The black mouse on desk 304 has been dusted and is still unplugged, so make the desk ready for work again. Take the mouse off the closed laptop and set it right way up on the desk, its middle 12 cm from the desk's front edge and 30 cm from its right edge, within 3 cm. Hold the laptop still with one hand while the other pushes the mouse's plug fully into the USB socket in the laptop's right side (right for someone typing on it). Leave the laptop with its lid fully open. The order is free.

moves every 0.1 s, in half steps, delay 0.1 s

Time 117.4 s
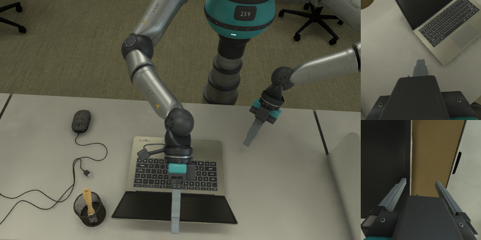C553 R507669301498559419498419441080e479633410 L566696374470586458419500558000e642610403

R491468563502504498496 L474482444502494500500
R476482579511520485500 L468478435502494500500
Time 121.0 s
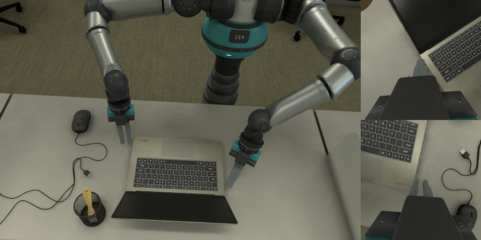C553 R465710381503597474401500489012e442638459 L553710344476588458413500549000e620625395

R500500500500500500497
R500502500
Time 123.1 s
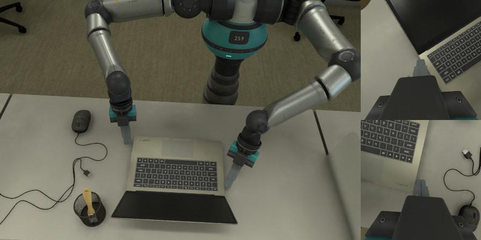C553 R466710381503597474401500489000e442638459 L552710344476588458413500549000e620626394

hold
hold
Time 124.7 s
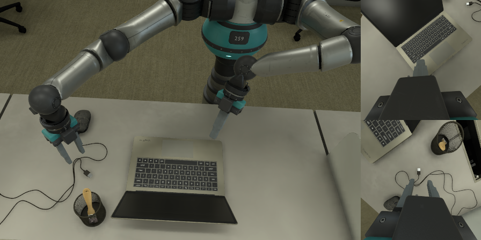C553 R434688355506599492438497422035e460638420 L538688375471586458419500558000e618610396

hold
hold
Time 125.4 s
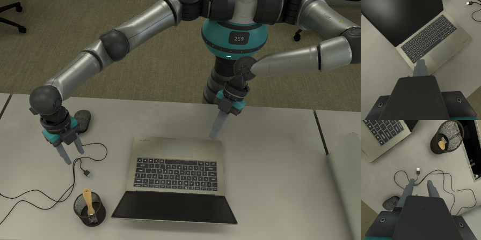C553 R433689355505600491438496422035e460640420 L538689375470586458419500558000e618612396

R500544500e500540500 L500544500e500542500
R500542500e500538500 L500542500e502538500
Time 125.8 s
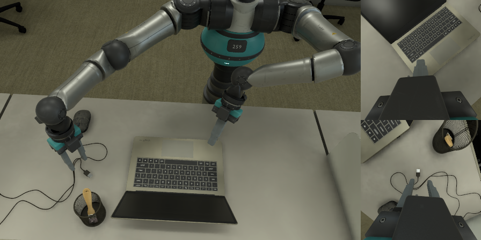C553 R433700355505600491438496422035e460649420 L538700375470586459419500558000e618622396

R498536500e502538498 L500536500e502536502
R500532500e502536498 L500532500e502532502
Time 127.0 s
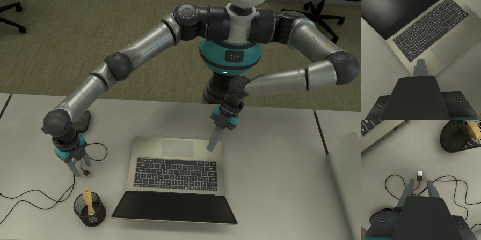C553 R434711356506600494440498420035e460660420 L538708375470586459419500558000e618630396

R502522500
hold
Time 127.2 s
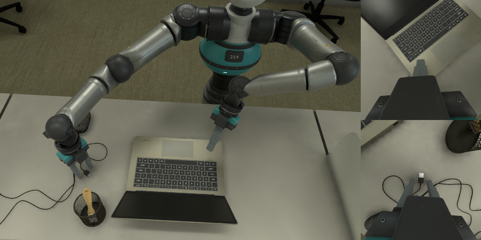C553 R435717356507600495443500418035e461662420 L538708375470586459419500558000e618630396

hold
hold
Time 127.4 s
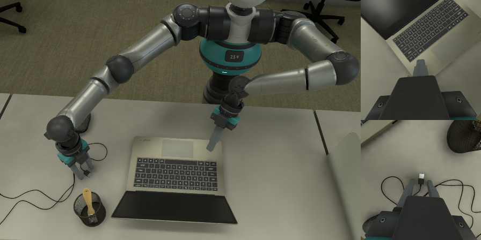C553 R435718356507600495443499418035e461662420 L538708375470586459419500558000e618630396

hold
hold
hold
R500504500
R500506500
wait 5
R502502498
R503498497500500500465
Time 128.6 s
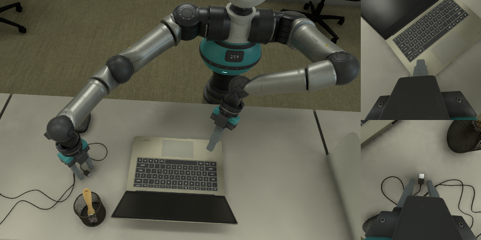C553 R435718356507600495442500418035e461662420 L538708375470586459419500558000e618630396

hold
hold
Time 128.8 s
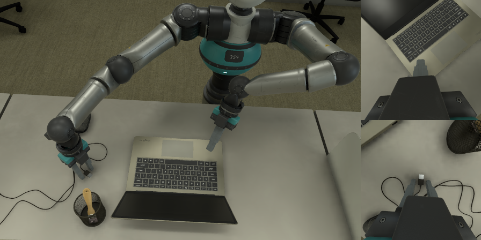C553 R435718356507600495443500418024e461662419 L538708375470586459419500558000e618631396

hold
hold
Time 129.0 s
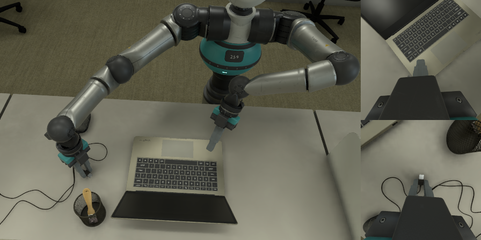C553 R435718356507600495442500418015e461662419 L538708375470586459419500558000e618630396

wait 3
R510484498500496498500 L500514500
R520472496500492498500 L500526500
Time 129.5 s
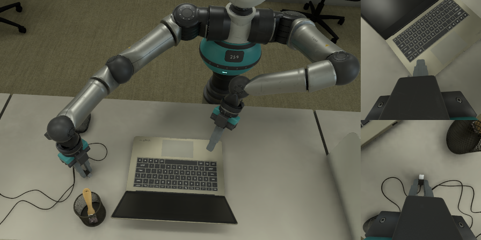C553 R435718356507600495442500418014e461662420 L538708375470586459419500558000e618630396

R529478492500482498500 L500528500
R537490490499472496500 L500522500
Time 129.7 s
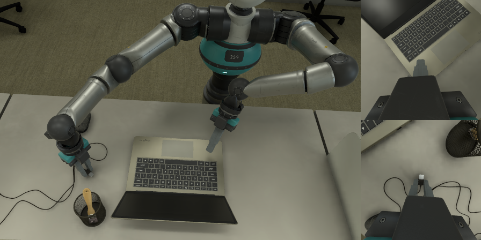C553 R436716356508600495444500417014e461661420 L538710375470586459419500558000e617632396

R539496490499468494500 L500520500
R535500490499468496500 L500516500
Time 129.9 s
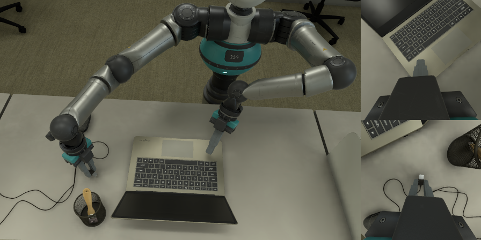C553 R441713354509599495454500411014e461661419 L538714375471586459419500558000e617634395

R533502491499468496500 L500516500
R535502492499466496500 L500516500
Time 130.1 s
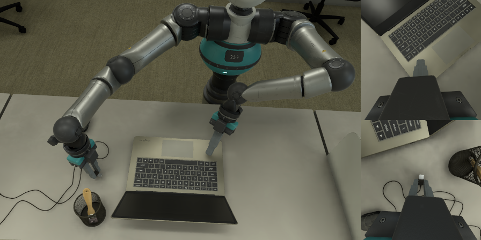C553 R444713353511599496462500407014e462662418 L538715375471586459419500558000e617636395

R537502492499466494500
R537506490499470494500
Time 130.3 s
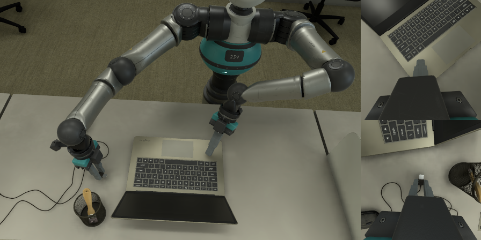C553 R449713352513599497478500402014e463662417 L538716375470586458419500558000e617636395

R535508492499478496500 L500514500502500500500
R532510495500484498500
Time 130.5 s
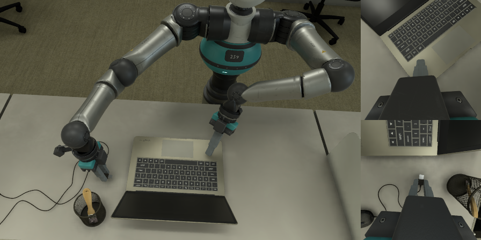C553 R453714351516599498490500401014e465662416 L538716375470586458419500558000e617636395

R532514497
R530516498
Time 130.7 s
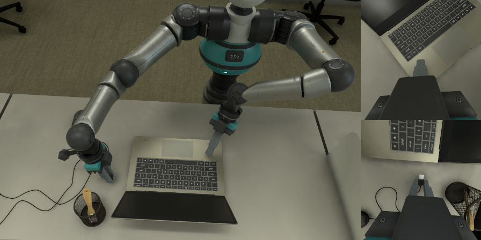C553 R457715351516599499496500400014e465664416 L538716375470585458419500558000e617636395

R518512498
hold
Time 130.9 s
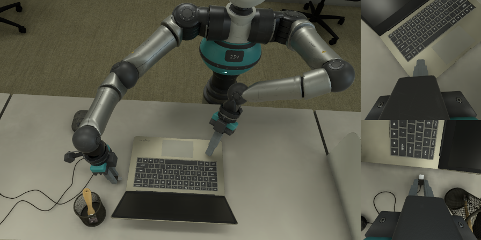C553 R459716351516599499497500400014e465665416 L538716375470585458419500558000e617636395

hold
hold
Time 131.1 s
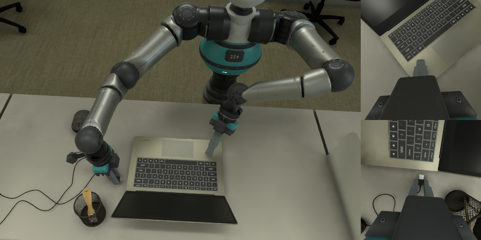C553 R461717351517599499497500400014e465666416 L538716375470585458419500558000e617636395

hold
hold
hold
R500502498
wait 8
R507500503
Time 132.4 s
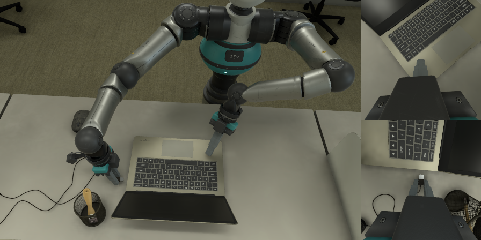C553 R461717350517599499497500400014e465666416 L538716375470585458419500558000e617636395

R516500507500498500500
R515500505
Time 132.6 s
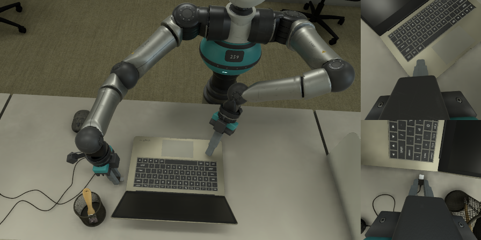C553 R462717351517599499497500400014e465666417 L538716375470585458419500558000e617636395

R508500500
R506502499
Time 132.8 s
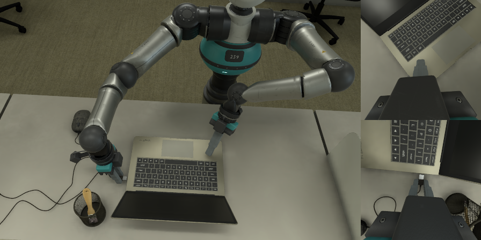C553 R463717351516599499498499400014e464667418 L538716375470585458419500558000e617636395

hold
R502502500
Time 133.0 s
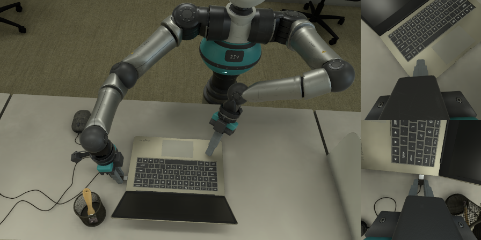C553 R464717351516599499498500400014e464667418 L538716375470585458419500558000e617636395

hold
R500504500
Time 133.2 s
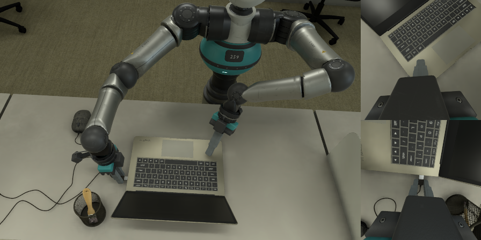C553 R464717351516599499498500400014e464667418 L538716375470585458419500558000e617636395

R502504498
R506502499
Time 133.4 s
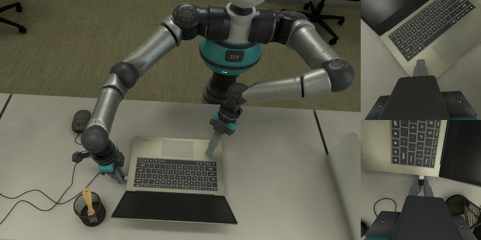C553 R464717351516599499498500400014e464668418 L538716375470585458419500558000e617636395

R510500498
R508500498
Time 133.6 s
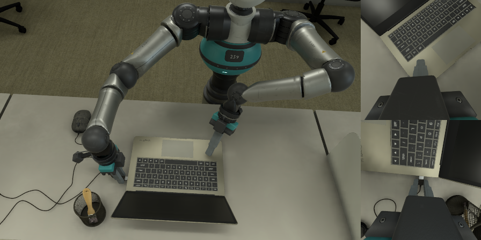C553 R465717351516599499497500400014e464668418 L538716375470585458419500558000e617636395

hold
hold
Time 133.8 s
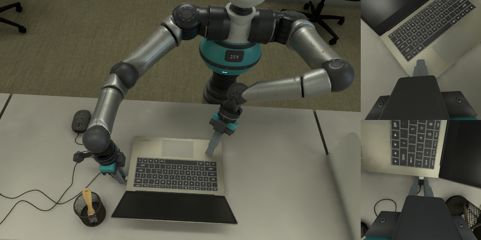C553 R465717351516599499497500400014e464668418 L538716375470586458419500558000e617636395

R512500497e498494500 L500518500
R518500498 L500520500
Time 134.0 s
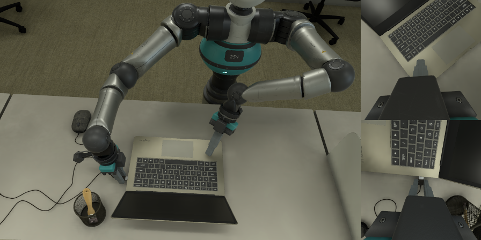C553 R465717351516599499497500400014e464668418 L538716375470586458419500558000e617636395

R518502498 L500522500
R500502498500500500500 L500500498500500500510
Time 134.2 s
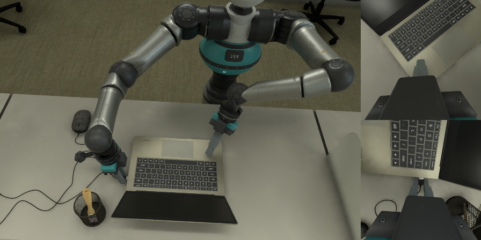C553 R466717351515599499497499400014e464667418 L538716375470585457419500558000e617636395

L500500498500500500505
hold
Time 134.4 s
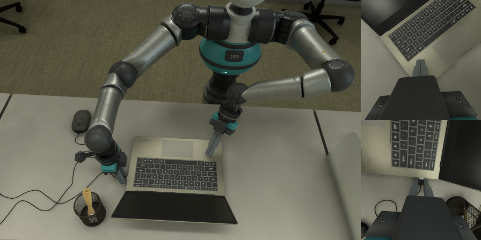C553 R466717351515599500497500400014e464667418 L538715375470585457419500558003e617636395

hold
hold
L500510500
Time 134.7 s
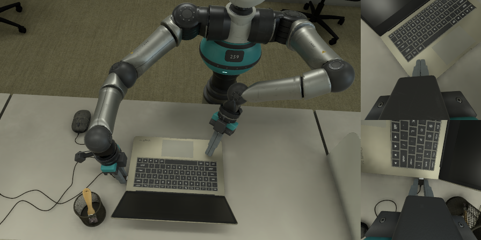C553 R466717351515599499497500400014e464667418 L538716375470585457419500558000e617636395

L500516500
L500518500
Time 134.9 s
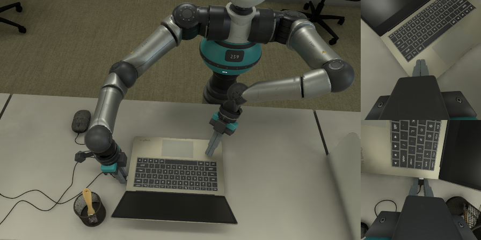C553 R466717351515599499497500400014e464667418 L538716375469585457419500558000e617636395

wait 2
R503502497
R508502498
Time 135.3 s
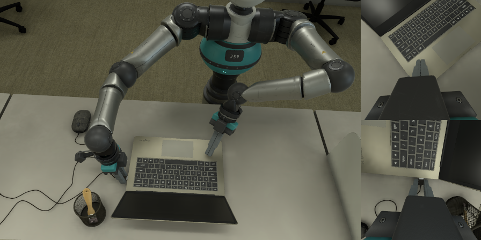C553 R466717351515599499497500400014e464667418 L538716375469585456419501558000e617637395

R514502497
R520502498
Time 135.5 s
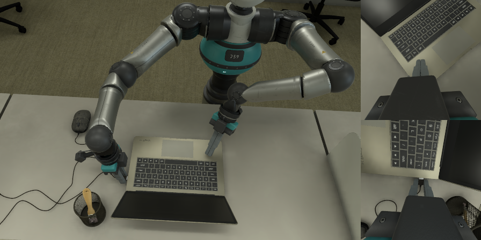C553 R466717351514599499496499400014e464667418 L538716375469585456419501558000e617637395

R524504497
R526504496
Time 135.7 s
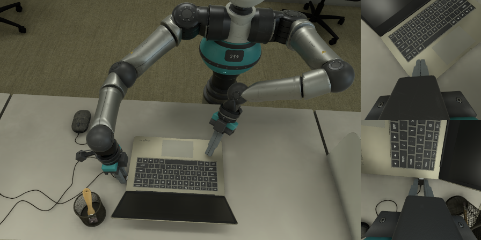C553 R466717352513599499496499400014e464667419 L538716375470585456419501558000e617637395

R522504497
hold
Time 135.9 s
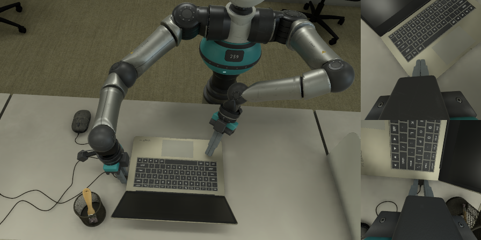C553 R467717352513599499496499400014e464668419 L538716375470585456419501558000e617637395

hold
R507504496
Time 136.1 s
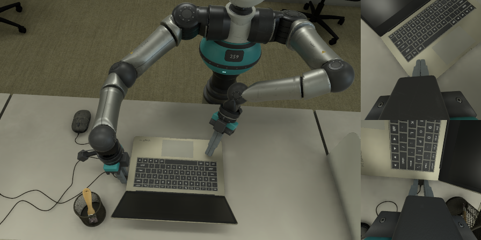C553 R467717352513599499496499400014e463668419 L538716375470585456419501558000e617637395

R495504497
R491502498
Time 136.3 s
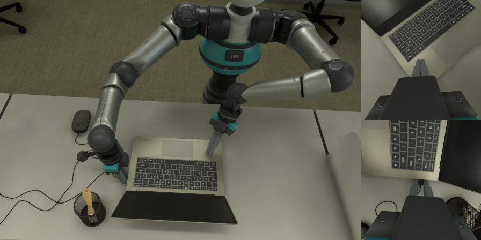C553 R467717351514599499497500400014e464667418 L538716375469585456419501558000e617637395

R491502498
hold
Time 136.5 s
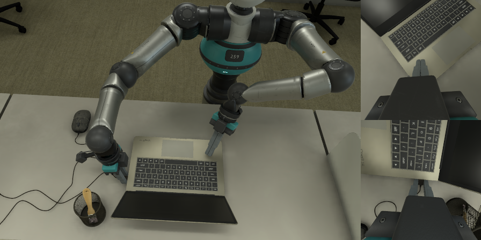C553 R467717351516599499498500400014e464667418 L538716375469585456419500558000e617637395

hold
R495502497500502502526
R497502497
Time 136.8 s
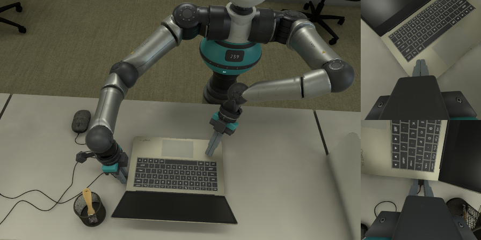C553 R467717351516599499497500400015e464667418 L538716375469585456419500558000e617637395

R502502498
hold
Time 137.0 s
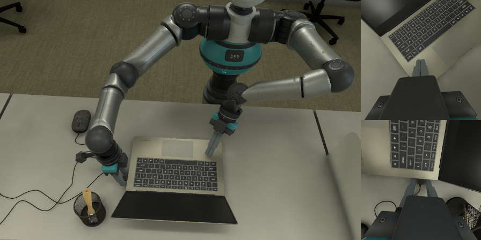C553 R467717351515599499497500400033e464667418 L538716375469585456419501558000e617637395

hold
hold
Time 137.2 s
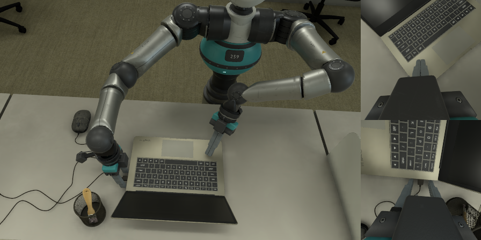C553 R467717351515599499497500400040e464667418 L538716375469585456419501558000e617637395

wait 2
R496476499 L500494502
R490450500500500500540 L503470503504500499540
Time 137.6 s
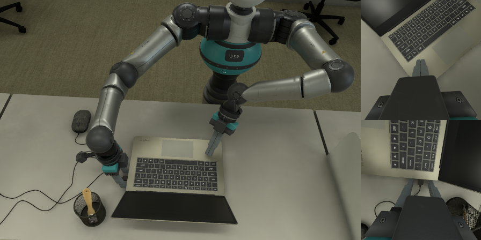C553 R467717351515599500497500400040e464667418 L538716375470585457419500558000e617637395

R483434508 L506440507500500500540
R478430513 L512428516500500500540
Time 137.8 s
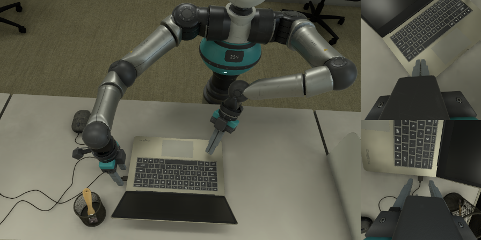C553 R465710351515599499497500400049e464665418 L538711375470585458419500558006e618634395

R471424519 L514424519500500500540
R467420526e480456512 L517422523500500500540
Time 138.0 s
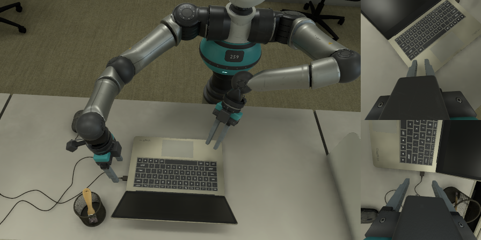C553 R462702353515599499497500400067e462662418 L540703377470585458419500558024e620629397

R463418528e478446513 L518422525500500500540
R465424526e481446516 L515428523500500500540
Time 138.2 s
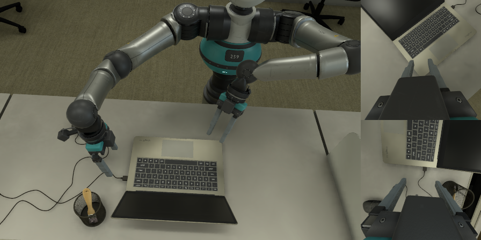C553 R459693356515599499497500400080e460657419 L542694380469585457419500558042e623623400

R479456517e488464511 L509456512502500498533
R493486506 L503486503
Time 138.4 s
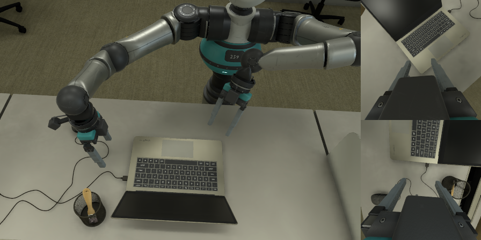C553 R455685359515599499497499400080e458651421 L543686382469585457419500558060e626618403

L500500498500500500500
hold
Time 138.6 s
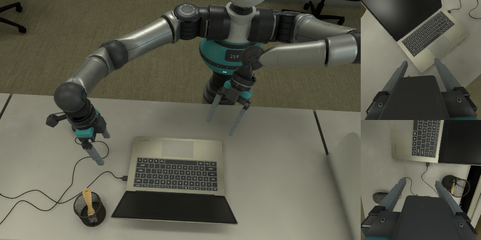C553 R455685359515599499497500400080e457649422 L543686382470586458419500558078e626617404

hold
hold
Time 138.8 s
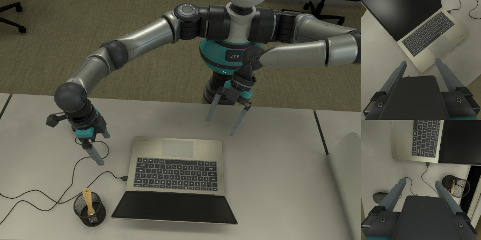C553 R455685359515599499497500400080e457649422 L543686382470585458419500558080e626617404

hold
hold
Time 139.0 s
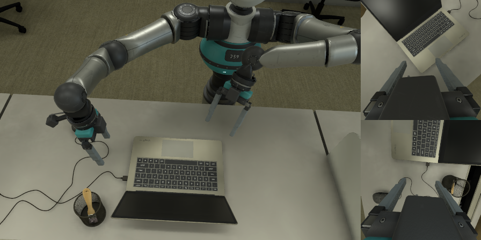C553 R455685359515599499497500400080e458649422 L543686382470585458419500558080e626617404

hold
hold
